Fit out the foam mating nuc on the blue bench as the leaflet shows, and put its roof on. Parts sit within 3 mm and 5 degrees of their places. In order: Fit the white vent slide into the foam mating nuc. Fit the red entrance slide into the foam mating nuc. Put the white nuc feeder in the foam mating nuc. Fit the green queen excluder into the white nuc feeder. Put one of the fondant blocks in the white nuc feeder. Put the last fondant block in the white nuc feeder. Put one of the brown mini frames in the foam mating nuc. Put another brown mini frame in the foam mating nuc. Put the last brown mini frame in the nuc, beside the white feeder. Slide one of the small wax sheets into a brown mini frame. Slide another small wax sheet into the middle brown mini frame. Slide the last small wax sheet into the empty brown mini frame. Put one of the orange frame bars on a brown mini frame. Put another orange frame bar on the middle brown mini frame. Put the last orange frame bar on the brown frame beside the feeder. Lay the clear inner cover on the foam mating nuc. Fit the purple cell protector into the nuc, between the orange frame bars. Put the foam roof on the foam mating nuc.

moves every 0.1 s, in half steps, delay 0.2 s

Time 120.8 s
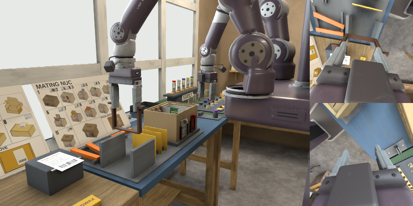C511 R562553541500600500453500588071e588436516 L477540437499600499585500448078e522433422

L556480596
L556478596
L556478596502500498500
L558480596
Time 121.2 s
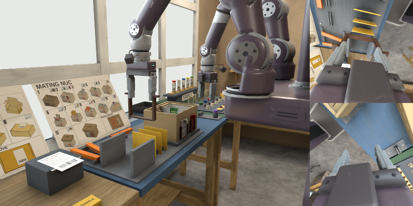C511 R562553541500600500453500588071e588436516 L488536458499600499585500448078e529430430

L558480596
L556480596
L556482596
L556492596
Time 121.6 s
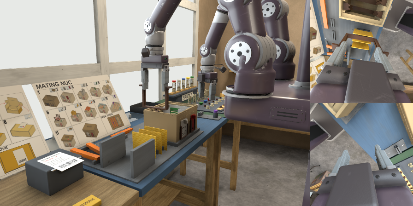C511 R562553541500600500453500588071e588436516 L500531479499600499585500448078e535430438

L556506594
L551532585502500498500
L543558575
L533582554
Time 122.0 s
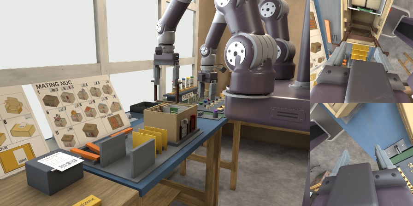C511 R562553542500600500453500588071e588436516 L512532501499600499585500448078e539436452

L522596534
L511592515
L504576504
L500542498
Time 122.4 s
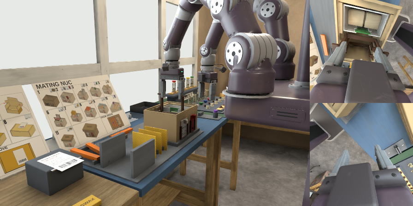C511 R562553542500600500453500588071e588436516 L517549510500600499585500448078e539445462

L500514496
hold
hold
hold
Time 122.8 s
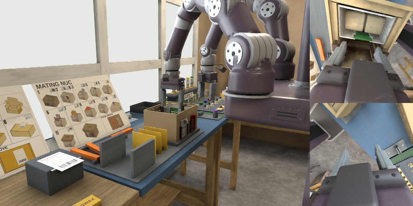C511 R562553542500600500453500588071e588436516 L517557510500600500585500448078e537450466

hold
hold
L498498498
hold
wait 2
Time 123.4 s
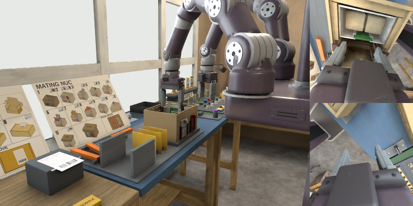C511 R562553542500600500453500588071e588436516 L517557510500600500585500448078e537450466

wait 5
L500510496
L500520494
L498522496500500502500
L498518496
L500518496
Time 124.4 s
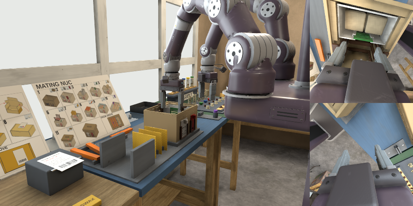C511 R562553542500600500453500588071e588436516 L517560510500600500585500448078e536452467

L502520496
L502518498
L500514498
hold
